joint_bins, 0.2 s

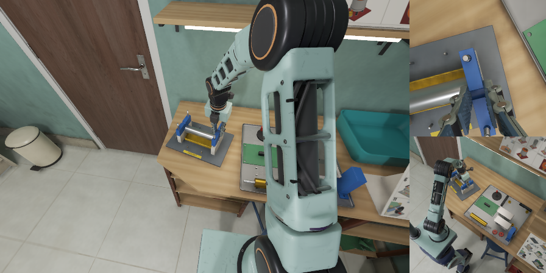R joints -15 37 7 102 -17 36 50, 538 158 130, 14 -5 -99, -28 -96 1, 20. Torso joints 405. Base. Camera -4 146 737, 63 9 -77, 14 -99 0

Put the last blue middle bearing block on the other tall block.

127 133 126 129 127 122 130 18 128 128 128 128
